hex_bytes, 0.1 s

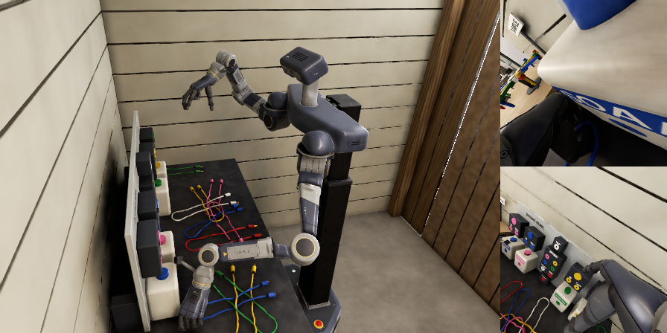R -203 541 1406, -10 96 -26, -84 -22 -49, 96, tips 15 -12 123, 24 105 124, 6 106 125, -10 40 67, -21 39 59. L -170 1019 723, 0 100 -1, 38 1 92, 6, tips 17 -32 106, 18 -63 107, 6 -43 75, -10 -40 66, -21 -39 60. Base. Camera 1014, 1 51 86, 100 -2 0

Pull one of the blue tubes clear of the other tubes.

800800800800800800000800800800800800800800800800800800800800800800800800800800800800F7C80080080080280E801800800800800800800800800800800800800
